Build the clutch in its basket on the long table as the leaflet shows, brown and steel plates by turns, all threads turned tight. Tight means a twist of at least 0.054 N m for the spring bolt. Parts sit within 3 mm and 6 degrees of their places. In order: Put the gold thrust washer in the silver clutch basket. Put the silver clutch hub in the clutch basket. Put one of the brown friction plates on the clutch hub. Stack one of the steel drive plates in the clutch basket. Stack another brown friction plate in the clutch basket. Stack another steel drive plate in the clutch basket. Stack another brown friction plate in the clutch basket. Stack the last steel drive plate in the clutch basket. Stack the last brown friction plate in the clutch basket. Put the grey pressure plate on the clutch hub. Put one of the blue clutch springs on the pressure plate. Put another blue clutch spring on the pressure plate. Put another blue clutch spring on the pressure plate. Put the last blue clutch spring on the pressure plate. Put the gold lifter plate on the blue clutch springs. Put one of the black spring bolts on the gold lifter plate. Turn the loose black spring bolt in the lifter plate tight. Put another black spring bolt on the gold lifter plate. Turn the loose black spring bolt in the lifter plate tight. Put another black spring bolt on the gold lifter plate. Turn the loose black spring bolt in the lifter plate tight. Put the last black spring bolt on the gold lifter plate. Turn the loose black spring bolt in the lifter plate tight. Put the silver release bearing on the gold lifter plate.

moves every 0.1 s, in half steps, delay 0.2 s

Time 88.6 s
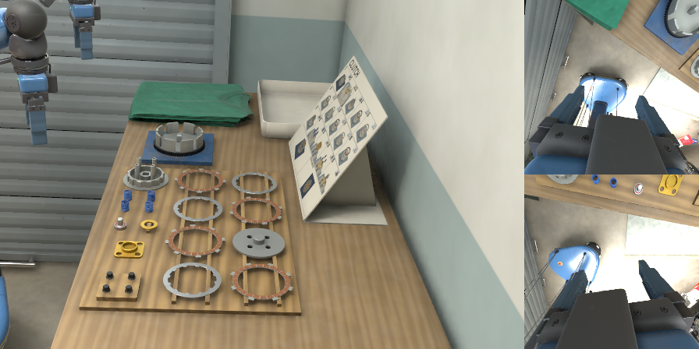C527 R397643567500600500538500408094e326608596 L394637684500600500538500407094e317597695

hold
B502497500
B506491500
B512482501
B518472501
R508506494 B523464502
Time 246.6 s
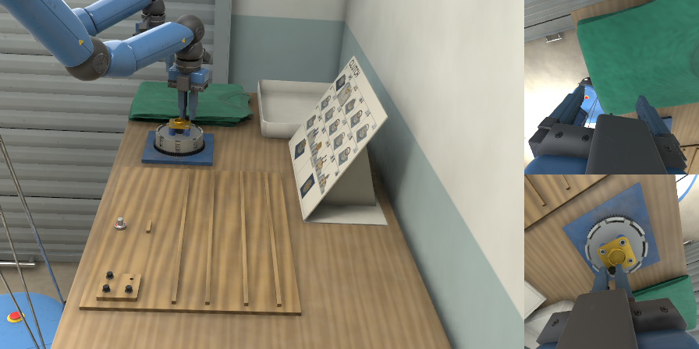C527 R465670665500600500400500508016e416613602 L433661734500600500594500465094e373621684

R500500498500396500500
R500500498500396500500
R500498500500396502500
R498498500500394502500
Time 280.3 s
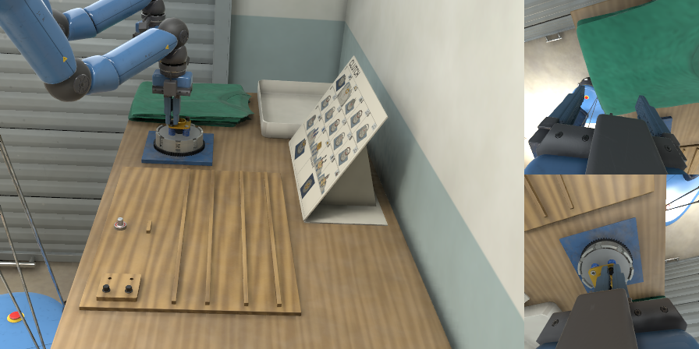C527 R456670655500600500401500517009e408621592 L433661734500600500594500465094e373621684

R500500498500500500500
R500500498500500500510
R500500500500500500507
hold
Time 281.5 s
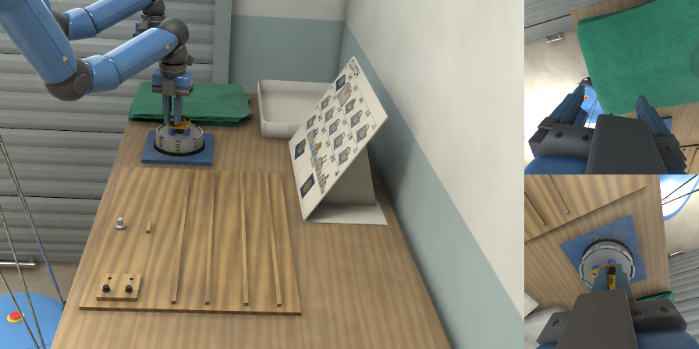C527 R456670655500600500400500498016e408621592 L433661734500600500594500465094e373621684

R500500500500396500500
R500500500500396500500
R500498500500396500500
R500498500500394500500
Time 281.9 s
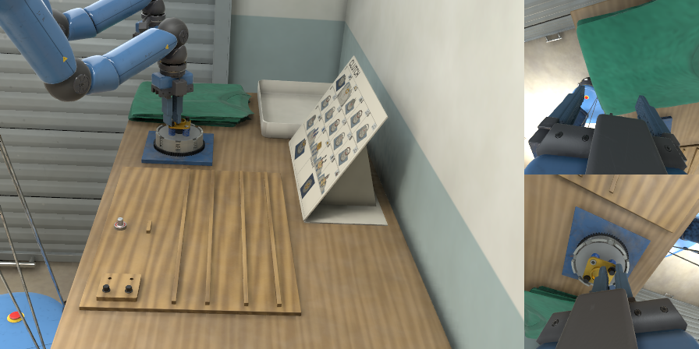C527 R456670655500600500432500427016e408622592 L433661734500600500594500465094e373621684

R500500500500394500500
R500500500500396500500
R500500498500396500500
R500498498500396500500
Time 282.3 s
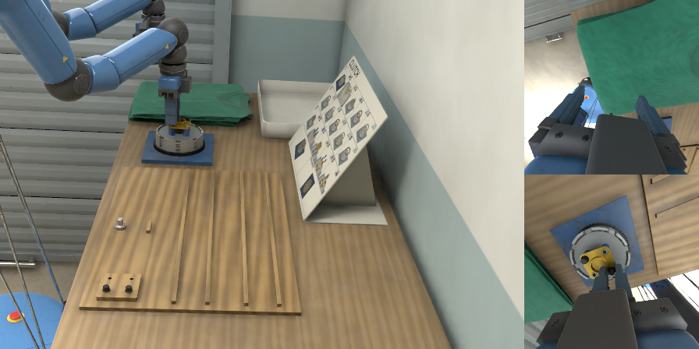C527 R456670655500600500516500401016e408622592 L433661734500600500594500465094e373621684

R498498500500396500500
R498500500500396500500
R500500500500394500500
R500500500500394500500
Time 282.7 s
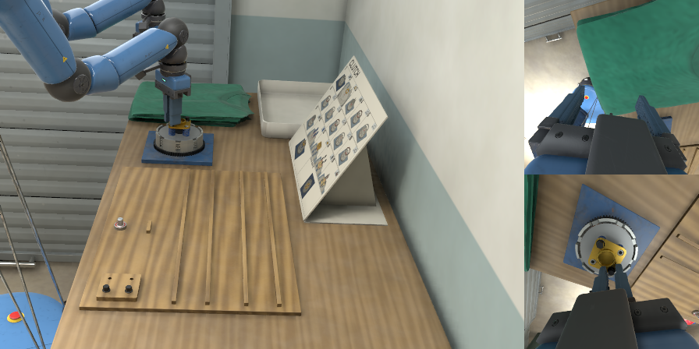C527 R456670655500600500582500443016e408622592 L433661734500600500594500465094e373621684

R500498500500396500500
R500498500500396500500
R500500500500396500500
R500500500500396500500
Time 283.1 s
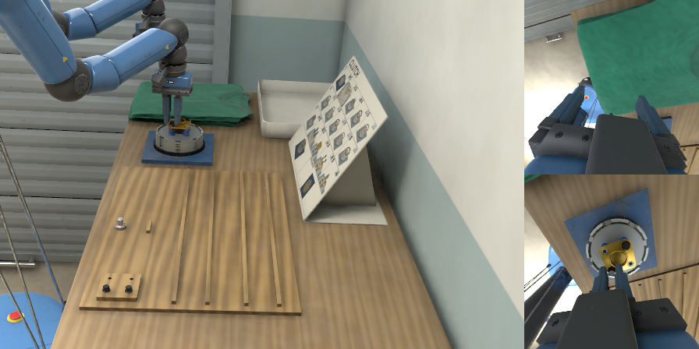C527 R456670655500600500598500520016e408622592 L433661734500600500594500465094e373621684

R500498500500394498500
R500498500500396498500
R498500500500396500500
R498500500500394500500
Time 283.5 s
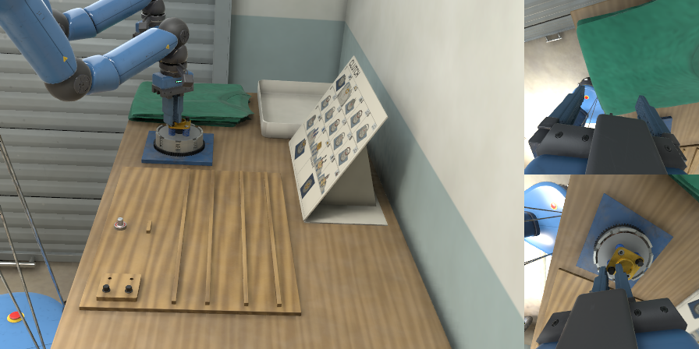C527 R456670655500600500554500584016e408622592 L433661734500600500594500465094e373621684

R500500498500394500500
R500500498500402500500
R500498500500440500500
hold
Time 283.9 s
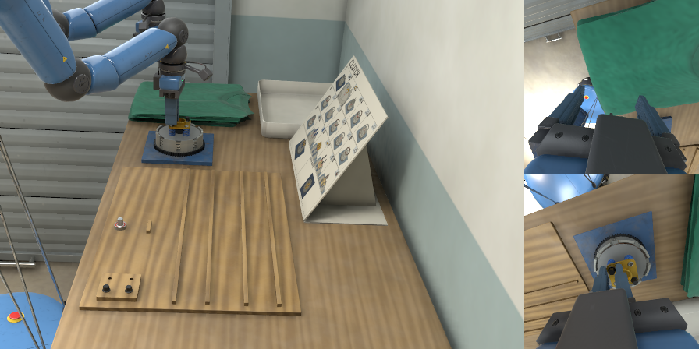C527 R456670655500600500478500598016e408622592 L433661734500600500594500465094e373621684

hold
R500500500500500500500
hold
R500500500500500500491
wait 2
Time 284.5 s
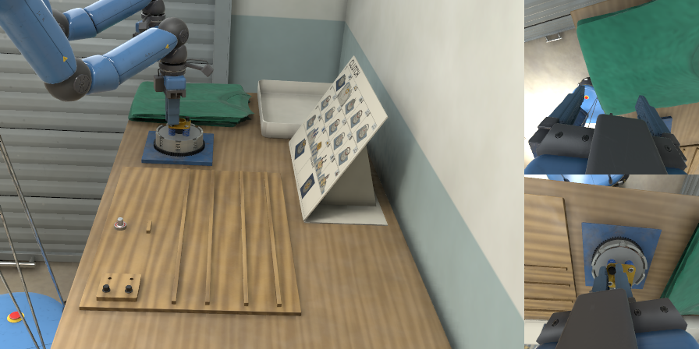C527 R456670655500600500469500595016e408621592 L433661734500600500594500465094e373621684

hold
hold
hold
R500498498500508500497
R500500498500546500497
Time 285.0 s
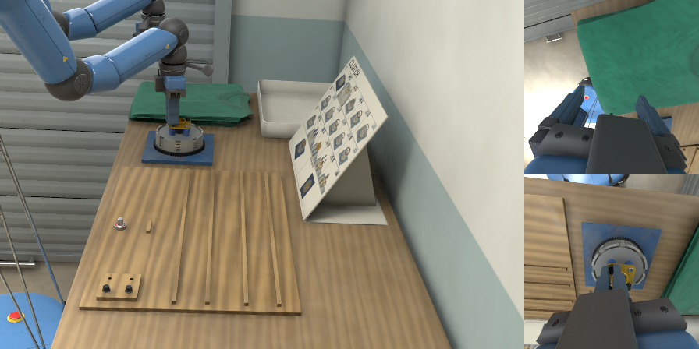C527 R456670655500600500469500595009e408621592 L433661734500600500594500465094e373621684

R500500500500588500497
R500500500500606500497
R500500500500608500497
R500500500500610500497
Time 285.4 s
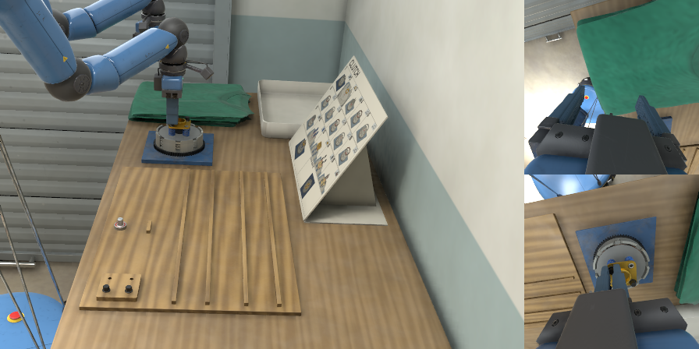C527 R456670655500600500524500597009e408621592 L433661734500600500594500465094e373621684

R500500500500610500497
R500500500500608500497
R500500500500608500497
R500500500500610500497
